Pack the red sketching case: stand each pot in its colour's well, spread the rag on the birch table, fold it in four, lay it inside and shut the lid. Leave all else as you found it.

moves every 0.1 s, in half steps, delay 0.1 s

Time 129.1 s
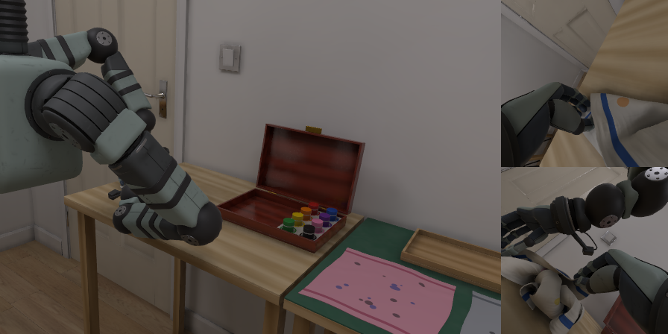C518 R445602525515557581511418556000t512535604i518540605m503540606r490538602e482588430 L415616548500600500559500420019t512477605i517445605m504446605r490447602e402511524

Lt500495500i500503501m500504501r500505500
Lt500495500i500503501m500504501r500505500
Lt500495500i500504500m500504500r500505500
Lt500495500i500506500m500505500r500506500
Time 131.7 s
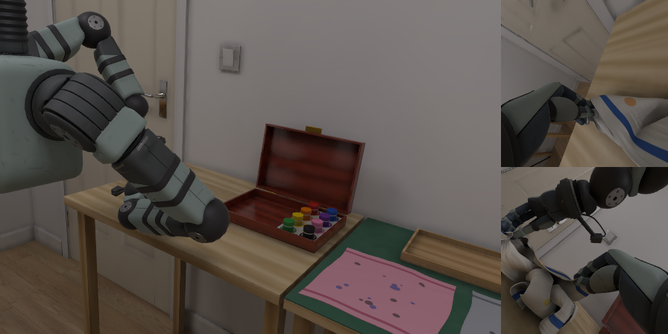C518 R448599524514560579510420559000t512535604i518540605m503540606r490538602e487585429 L415605548500600500543500410000t513461605i519455606m503460605r490462603e397500523

R513474494483494503500 L498458498500534500500
R514468492483494503500 L499458496500536500500
R512464488481494503500 L499456494500536500500
R506466487475494502500 L497458491500530500500
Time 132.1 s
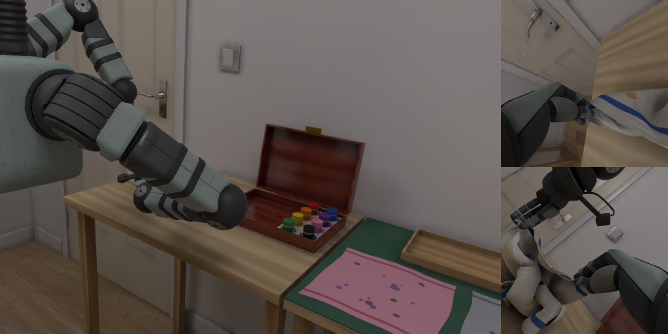C518 R451593523509570571509429570000t512535604i518540605m503540606r490538602e495576427 L415596548500600500517500402000t512461605i519455606m503460605r490462603e389491521

R504470487471494501500 L498464489500524500500
R502474488475496502500 L497472491500518500500
R504482489480498501500e528428503 L497480493500514500500
R500486490482496501500e520432514 L499482494500512500500
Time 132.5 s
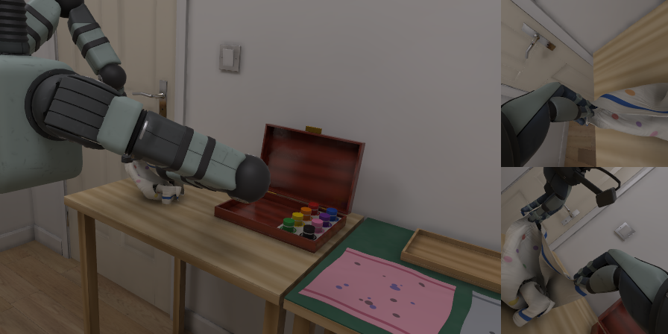C518 R452586520505583555508444583000t512536604i518541605m503540606r490538602e506556427 L415588546500600500497500400000t512461605i519455606m503460605r490462603e380483520

R502486490482498501500m502485491e510438526 L497482493500512500500
R504484489479498502500e502440535 L497480493500512500500
R506480487475498502500 L495476491500514500500
R511478484471498501500 L496472487500516500500e463486502
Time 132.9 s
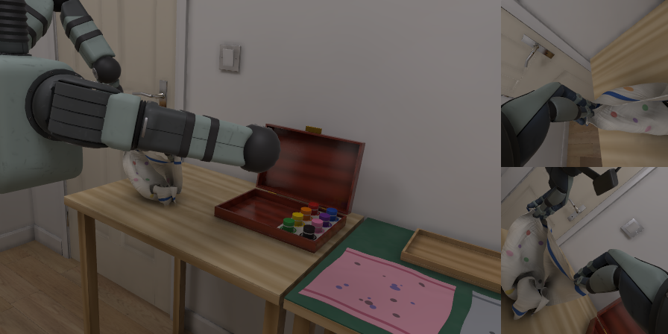C518 R453583518503589546507454589000t512536604i518541605m503540606r490538602e507546431 L415584545500600500489500401000t512461605i519455606m503460605r490462603e376480519

R509472481467500500500 L495468485500520500500
R508464479463500502500 L495462483500522500500
R506460475461498501500e485404518 L492458478500522500500
R503460472463498502500e482408509 L490456476498522500500
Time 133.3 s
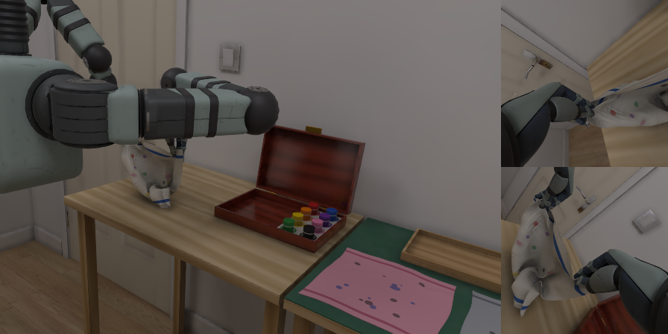C518 R455576513501598521506479598000t512536604i518541605m503541607r490538602e504524439 L414576541500600500472500404000t513461605i519455607m503459605r490462603e364475517

R501460474469506503500t508538473e478420508 L492458478496520501500
R498462475475518504500e474424508 L491462480493516505500
R498464475479526504500e468426507 L493464481489514506500
R498466475483530505500e467432504 L493464481487512506500
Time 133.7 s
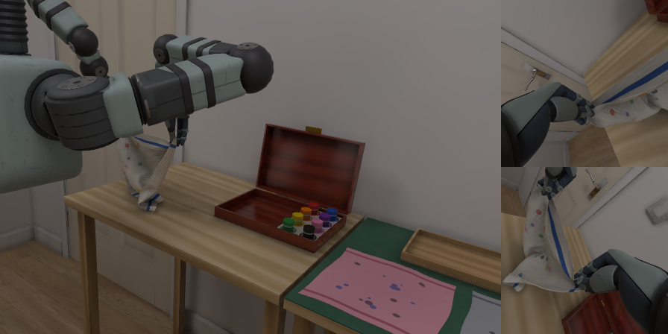C518 R456568508499600501511499599000t511537604i518541605m503541607r490538602e501510441 L412568537498600498460497408000t513461605i519455607m503460605r490462603e355472515

R496466475483530505500e465436500 L491462480487512506500e460502499
R496464475483532505500m502484489e464438498 L490462478486512508500e460510509
R497464473483532505500e465442494 L488464478488510508500e465516512
R497464473485530504500e465446490 L489464480488510508500e471516513
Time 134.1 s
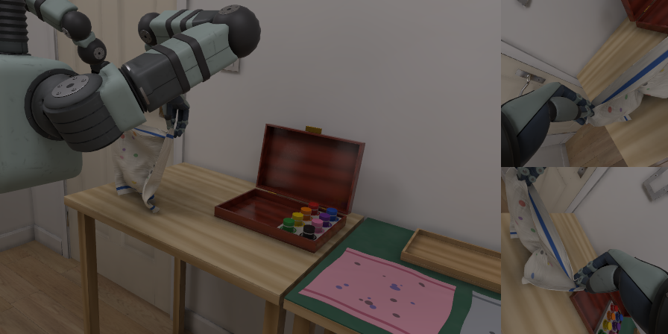C518 R455559502492599487536515592000t511537604i518541605m503541607r490538602e491492440 L410559532492599487451484414000t513460605i519454607m503460605r490462603e342473515

R498468475487526504500e468452488 L491466480489510506500e478514512
R498474479489522504500e472460487 L491472482491508505500e483514513
R499480484491516503500e477472490 L492480486493506505500e492512511
R500486488494510501500t508537473e485482493 L495488493e499508508
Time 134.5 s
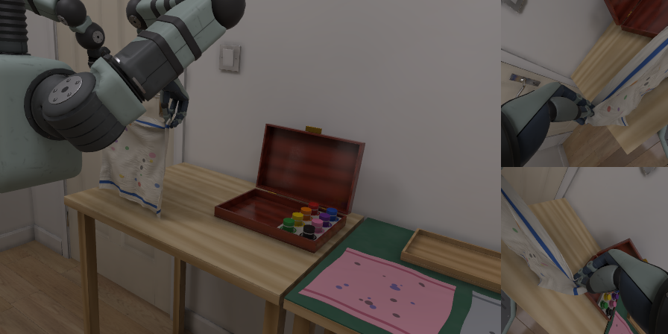C518 R454552497486597480552524582000t511537604i518541605m503541607r490538602e484483437 L408552528487597480446476420000t513460605i519454607m503460605r490462603e338476517

Re492492497 Le501504506
L498498498500500502500
hold
hold
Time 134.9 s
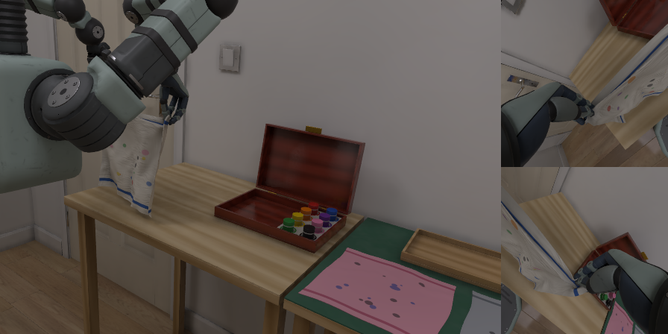C518 R454551496485597479555526579000t511537603i518541605m503541607r490538602e483482437 L408551527485597478445474421000t513460605i519454607m503460605r490462603e338477517

hold
hold
hold
hold
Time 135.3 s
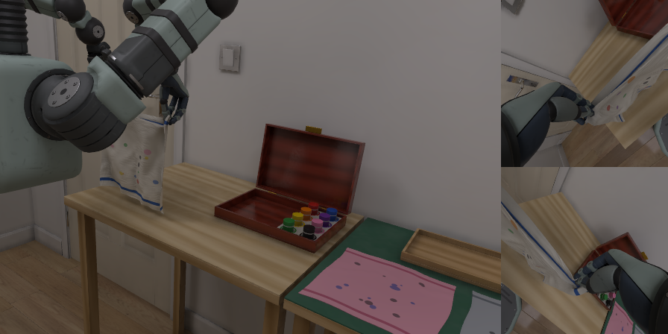C518 R454551496485597479555526579000t511537603i518541605m503541607r490538602e483482437 L408551527485597478445474421000t513460605i519454607m503460605r490462603e338477517

hold
hold
hold
hold
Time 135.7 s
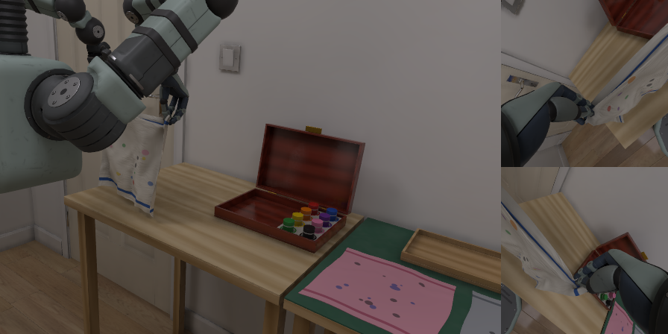C518 R454551496485597479555526579000t511537603i518541605m503541607r490538602e483482437 L408551527485597478445474421000t513460605i519454607m503460605r490462603e338477517

hold
hold
hold
hold
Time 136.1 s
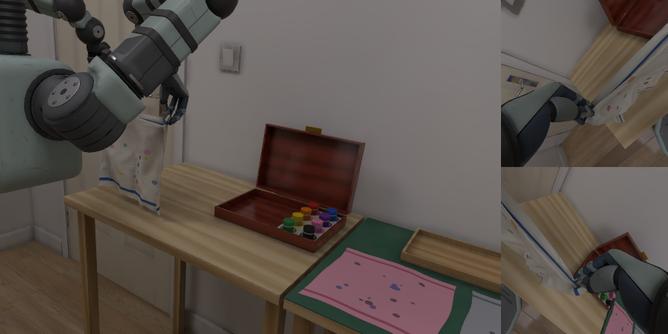C518 R454551496485597479555526579000t511537603i518541605m503541607r490538602e483482437 L408551527485597478445474421000t513460605i519454607m503460605r490462603e338477517

hold
hold
hold
hold
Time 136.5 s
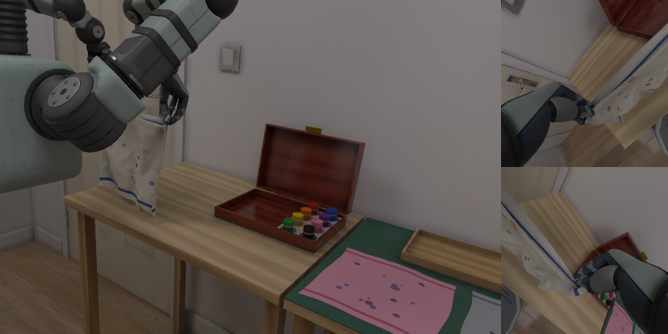C518 R454551496485597479555526579000t511537603i518541605m503541607r490538602e483482437 L408551527485597478445474421000t513460605i519454607m503460605r490462603e338477517

hold
hold
hold
hold
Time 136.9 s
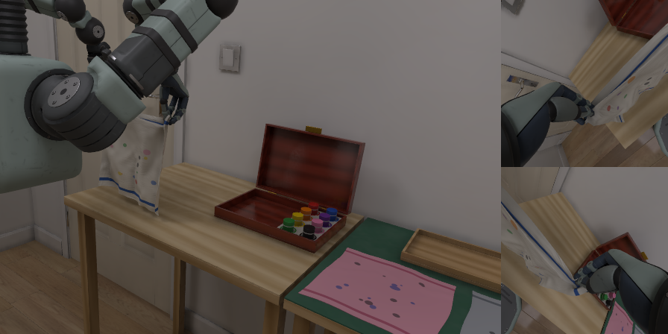C518 R454551496485597479555526579000t511537603i518541605m503541607r490538602e483482437 L408551527485597478445474421000t513460604i519454607m503460605r490462603e338477517

hold
hold
hold
hold
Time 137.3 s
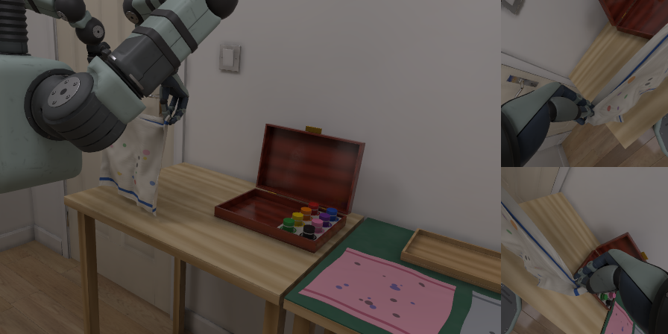C518 R454551496485597479555526579000t511537603i518541605m503541607r490538602e483482437 L408551527485597478445474421000t513460604i519454607m503460605r490462603e338477517

hold
hold
hold
hold
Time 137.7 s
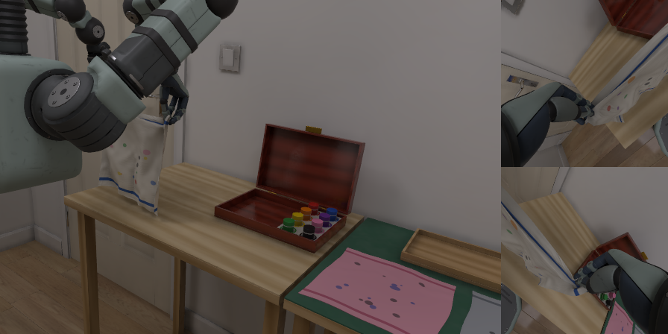C518 R454551496485597479555526579000t511537603i518541605m503541607r490538602e483482437 L408551527485597478445474421000t513460604i519454607m503460605r490462603e338477517

hold
hold
hold
hold
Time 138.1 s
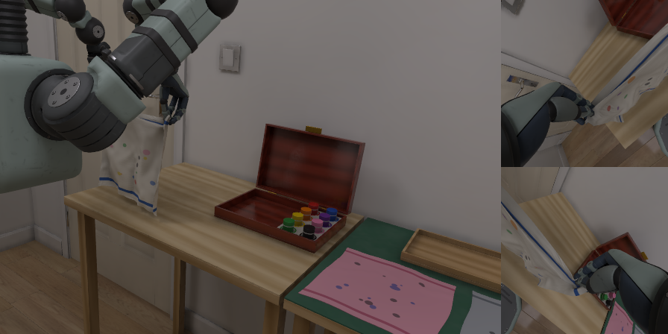C518 R454551496485597479555526579000t511537603i518541605m503541607r490538602e483482437 L408551527485597478445474421000t513460604i519454607m503460605r490462603e338477517

hold
R509508508e498498502 L506510511
R517518521502498498500e491496505 L514520523504498499500
R528530539505498497500e488498512 L526530539505500497500
R536538551505498495500e492508525 L536538551507500497500
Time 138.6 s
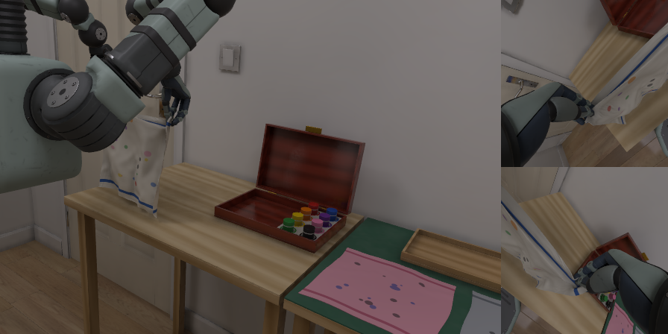C518 R456554500486597480555525580000t511537603i518541605m503541607r490538602e481481438 L410554530486597480445476420000t513460604i519454607m503460605r490462603e341478520

R539542558507500495500 L541544558507500495500
R540548560509500495500 L542548560507500495500
R541554558509498495500 L543554556509498495500
R539560556507498493500 L539558554509498493500
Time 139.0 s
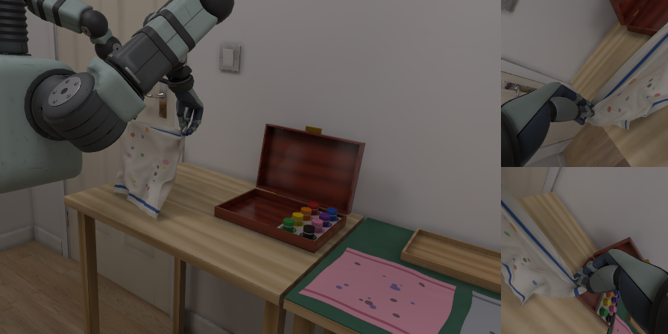C518 R463562511488598484556520580000t511537603i518541605m503541607r490538602e481484443 L418562542489598483444480420000t513460604i519454607m503460605r490462603e348482525

R536562551509498493500 L538562551509500493500
R532564550509498495500 L536566551509500493500
R534566551509498495500 L536566551509500493500
R536568551509498493500 L536564549509500493500
